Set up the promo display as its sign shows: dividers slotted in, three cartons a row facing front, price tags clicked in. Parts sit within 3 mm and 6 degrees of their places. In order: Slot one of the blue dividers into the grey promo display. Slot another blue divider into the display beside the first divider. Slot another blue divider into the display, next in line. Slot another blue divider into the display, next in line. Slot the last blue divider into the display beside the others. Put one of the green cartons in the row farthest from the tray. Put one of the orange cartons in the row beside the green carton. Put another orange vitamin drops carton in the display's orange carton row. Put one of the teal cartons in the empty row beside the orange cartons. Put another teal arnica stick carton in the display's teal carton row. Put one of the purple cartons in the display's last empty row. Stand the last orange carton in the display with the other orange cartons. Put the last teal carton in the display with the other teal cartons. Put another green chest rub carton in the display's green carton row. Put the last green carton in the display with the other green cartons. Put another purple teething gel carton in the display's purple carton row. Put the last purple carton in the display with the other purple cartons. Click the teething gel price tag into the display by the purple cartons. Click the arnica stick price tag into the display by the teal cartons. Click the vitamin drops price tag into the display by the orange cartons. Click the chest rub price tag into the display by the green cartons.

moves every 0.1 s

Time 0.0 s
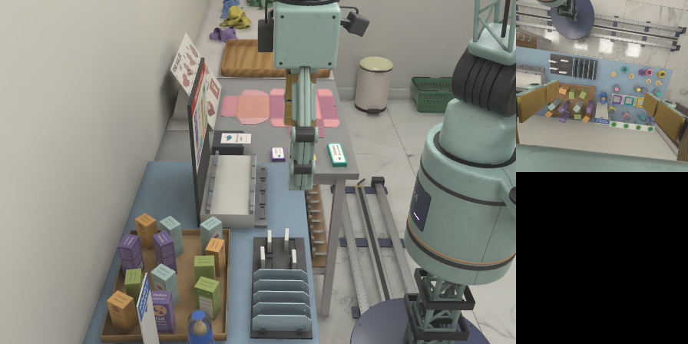C535 R517608412500600500501500400176e595466480

hold
R499500507
R498500515500500501500
R498500515
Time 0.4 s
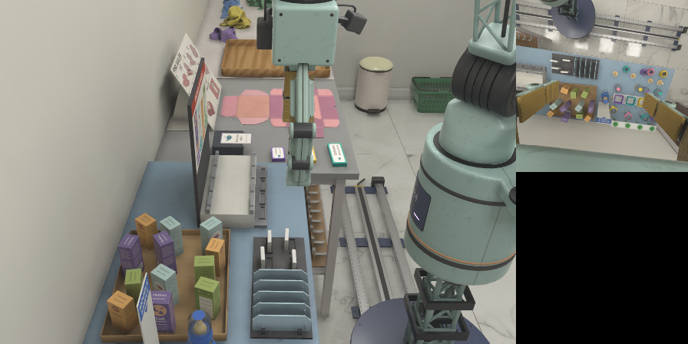C535 R516608416499600500501500400176e595466482

R500500508
hold
R500500499
hold
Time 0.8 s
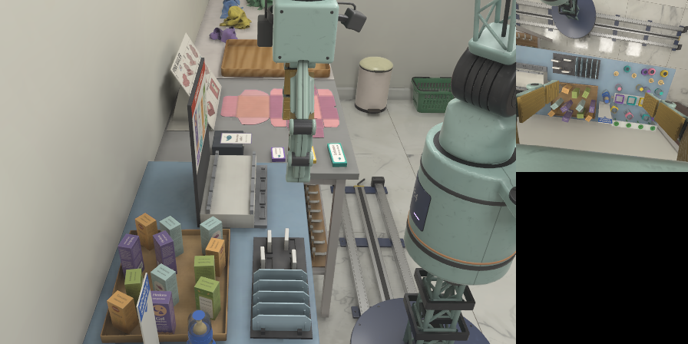C535 R516608417499600500501500400176e596465483

hold
hold
R500502500
R500506500e500506500
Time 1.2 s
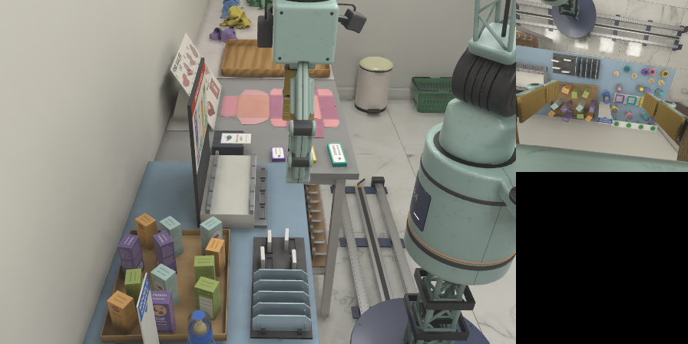C535 R516608417499600500501500400176e596465483

R500512500e500513500
R500518500e500519500
R500523500e499521499
R500527500e498522499
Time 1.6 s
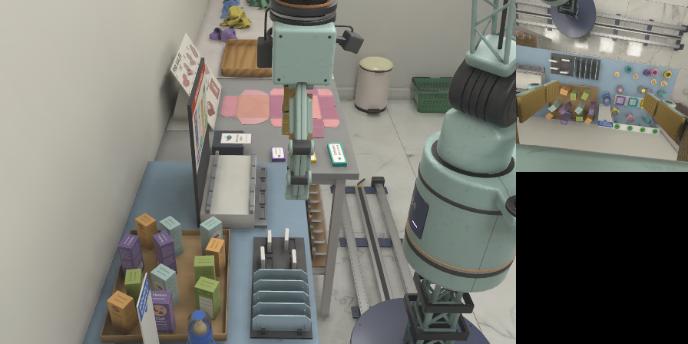C535 R516617417499600500501500400176e596472482

R500524500e499522499
R500522500e500521500
R500520500e501520501
R500520500e501520501
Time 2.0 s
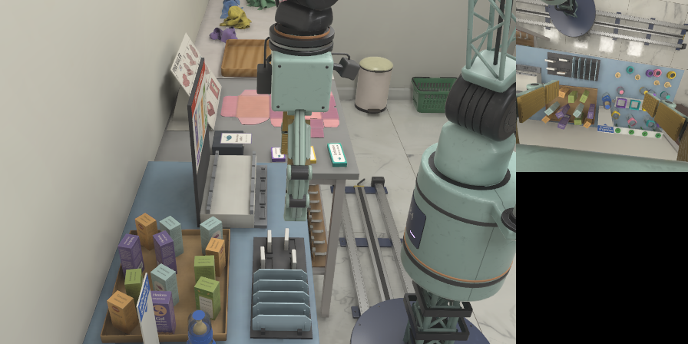C535 R516627417499600500501500400176e595481482

R500521501e500521500
R501520501e501521501
R500522500e500521500
R500520500e500521500
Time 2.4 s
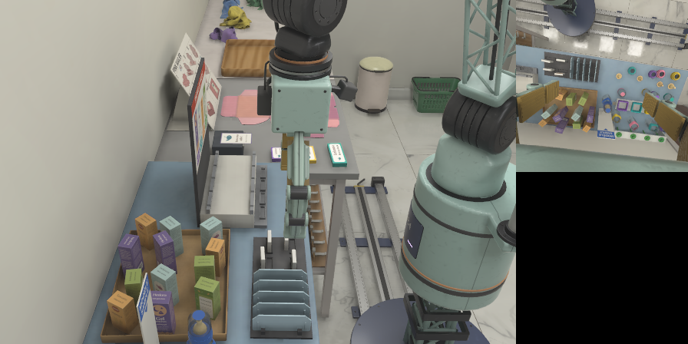C535 R516636417499600500501500400176e595490482

R500521500e500521500
R500520500e500521500
R500520500e500521500
R500520500e501521500
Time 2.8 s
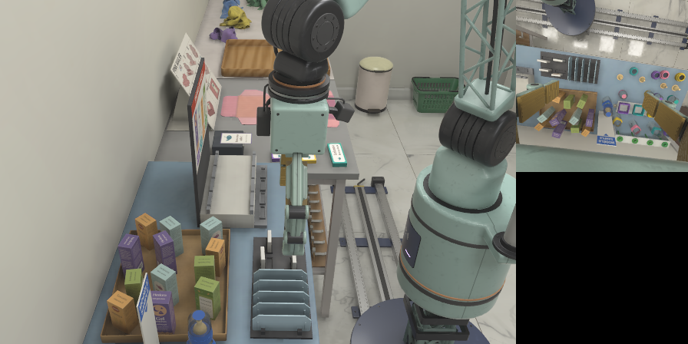C535 R516644417499600500501500400176e595499482

R501519500e501521501
R500517500e502521501
R500512500e502517502
hold
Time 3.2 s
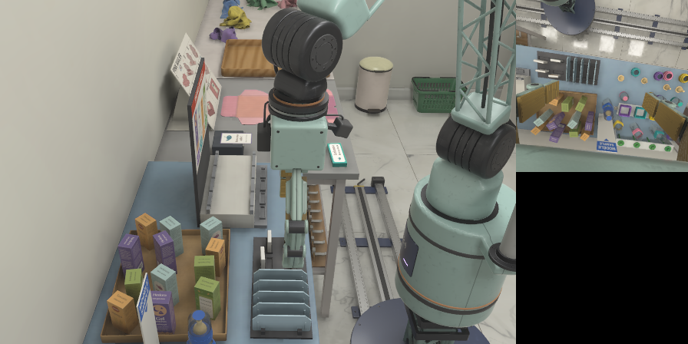C535 R516650417499600500501500400176e596508483

hold
hold
hold
hold
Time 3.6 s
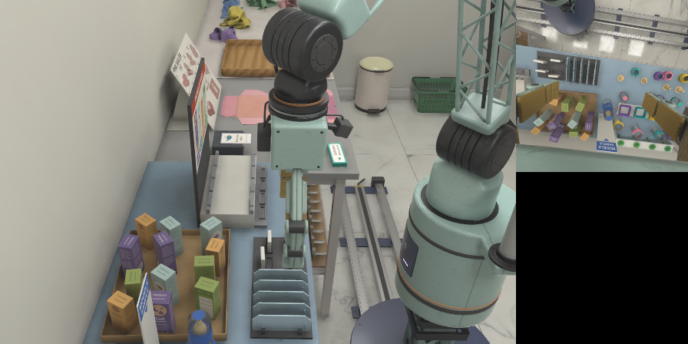C535 R516650417499600500501500400176e596508483

R500509506500500500460
R499519514500500500460
R499534526500500500460
R500545535500500500460
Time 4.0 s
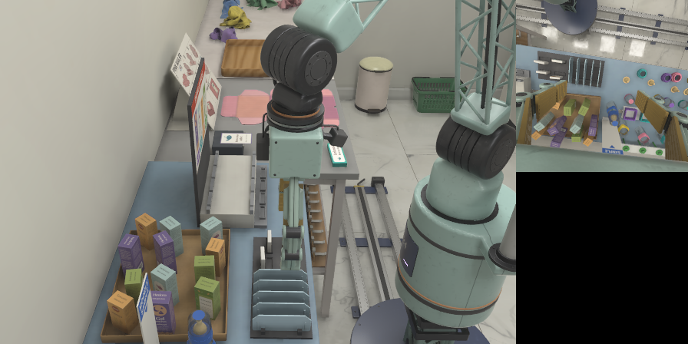C535 R516661424500600500501500400143e594508483

R500552541500500500460
R500553543500501500460
R500554543501501501460
R499554542501500501460
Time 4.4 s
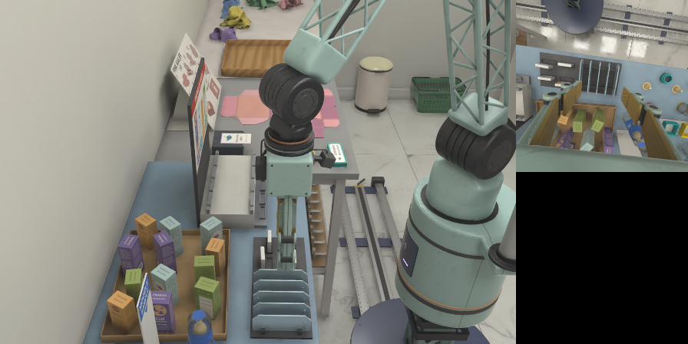C535 R516684442500600499500499400086e585511484

R500553541501500501460
R500551539501500501460
R501545532502500501460
R500537524502500501465
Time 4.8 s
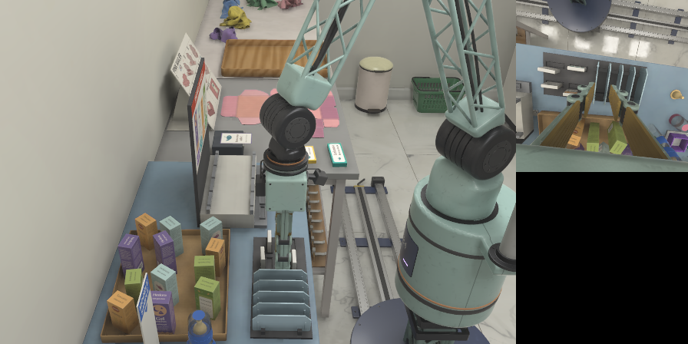C535 R515704457500600499500499400028e570517484

R500525515
R500516507
R500507502
R500503500501500500500
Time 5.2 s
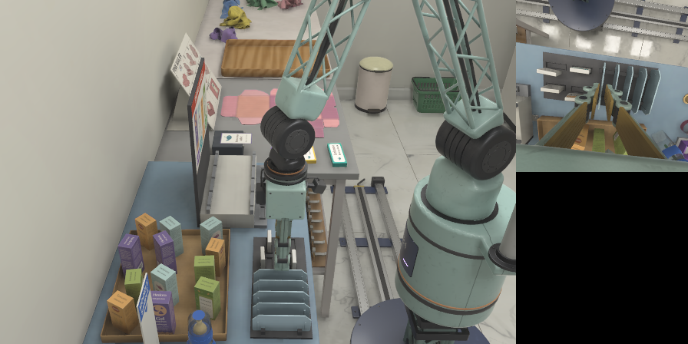C535 R515710460500600500500500400015e564520482

hold
hold
R500509501
R500517501
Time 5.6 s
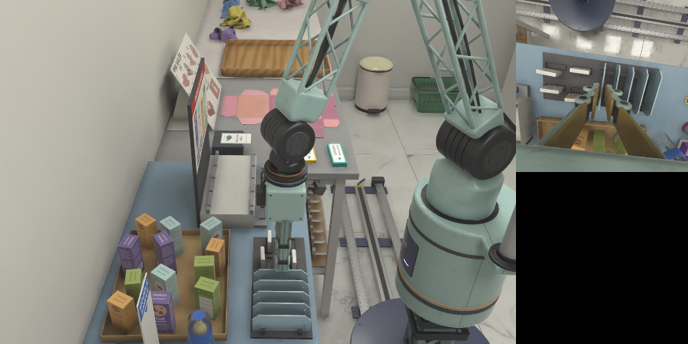C535 R515713460500600500500500400015e562521482

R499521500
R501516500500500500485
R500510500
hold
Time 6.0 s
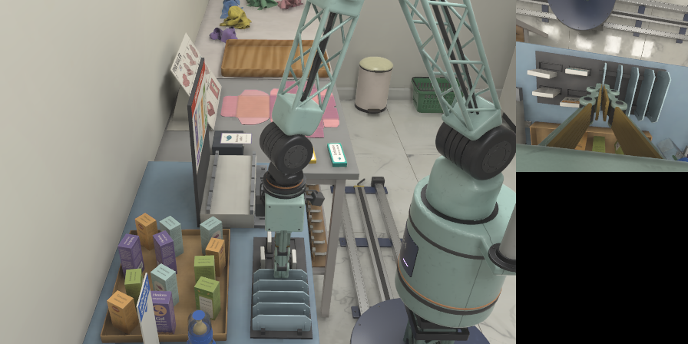C535 R515718460500600500500500400002e556525479

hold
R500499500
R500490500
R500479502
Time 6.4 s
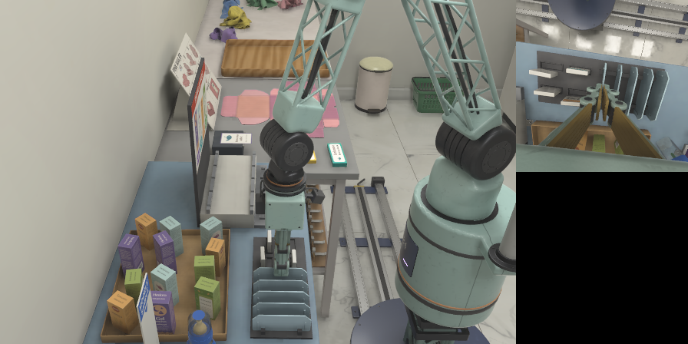C535 R515716460500600500500500400003e557524479

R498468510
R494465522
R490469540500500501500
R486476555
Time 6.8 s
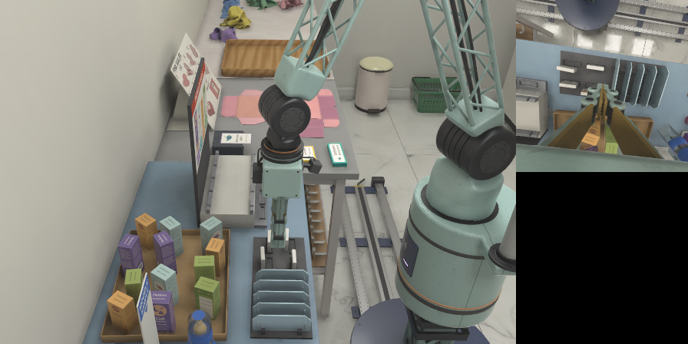C535 R512702472499600499501499400000e568516490

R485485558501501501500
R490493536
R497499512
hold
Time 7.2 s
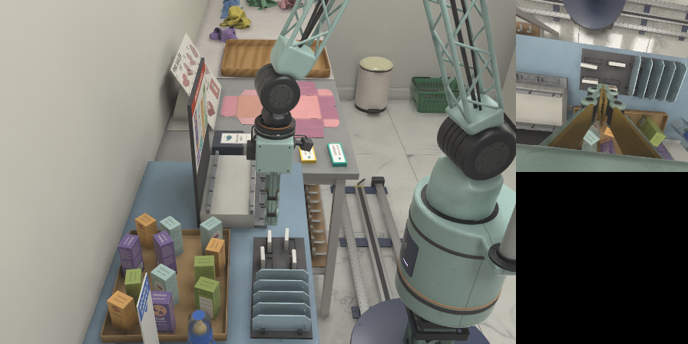C535 R509699485498600499500499400000e570514500

R500500500500500500500
hold
R500500500499500500515
R502503491501500500500
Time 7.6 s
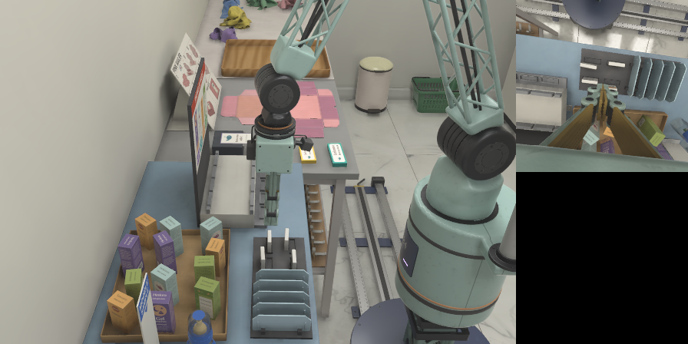C535 R509699484498600498500498400000e570514500

R505506482502500500500
R510511466502499499500
R514515454
R513517453500499499500
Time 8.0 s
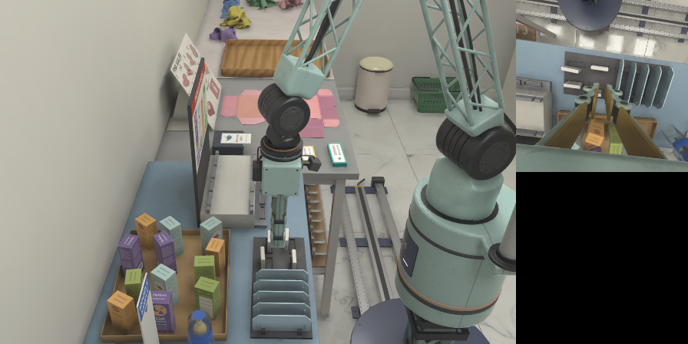C535 R513704469499600501500501400015e568516491

R511517462499499499500
R507515476
R504512487
R502506496
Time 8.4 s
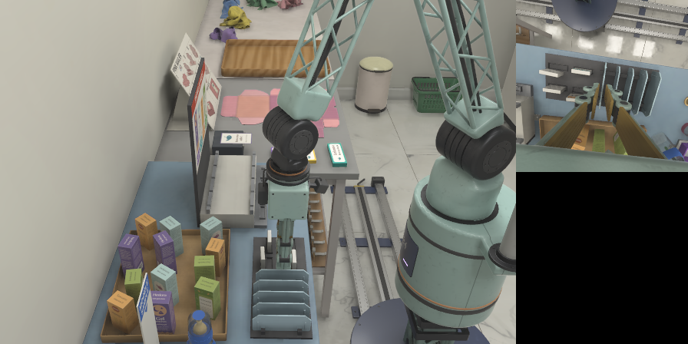C535 R516710460500600501501501400015e565520482

hold
hold
hold
R500510500
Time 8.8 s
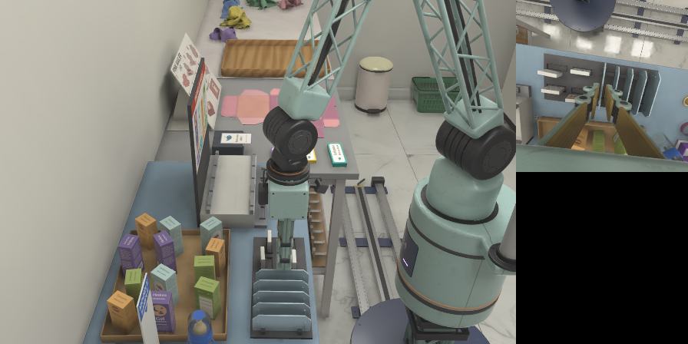C535 R516710460500600500501500400015e564520482

R500518500
R499521500
R500516500500500500485
R500510500
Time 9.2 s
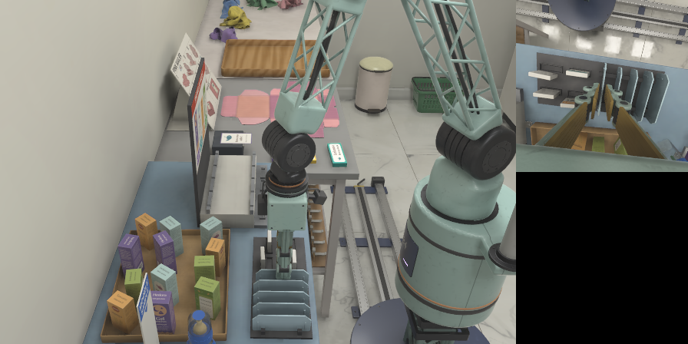C535 R516718460500600500501500400015e557524479

hold
hold
hold
hold
R500498500
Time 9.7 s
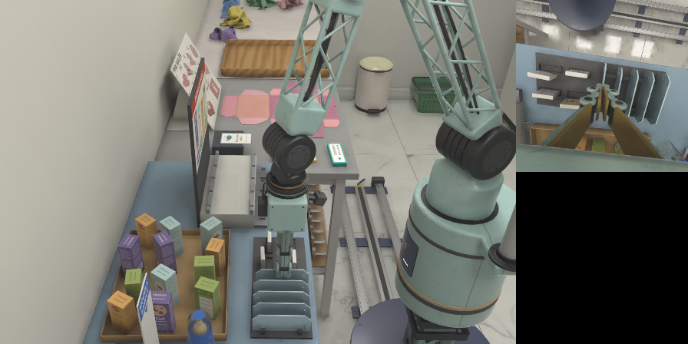C535 R516718460500600500501500400001e557524479

R500490500
R500479502
R497469510
R494465522
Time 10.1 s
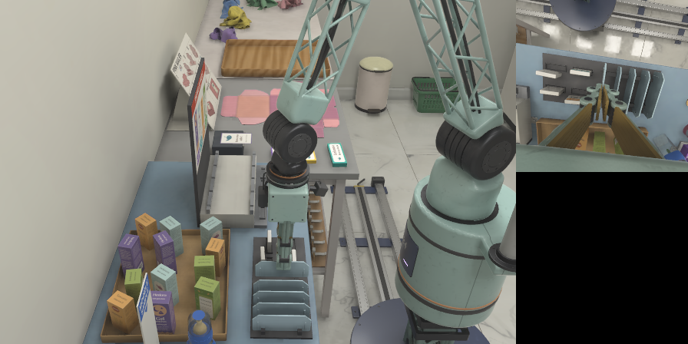C535 R516711462499600500501500400001e563520483

R490469540500500500500
R486476555500500501500
R483484565501501502500
R482489567
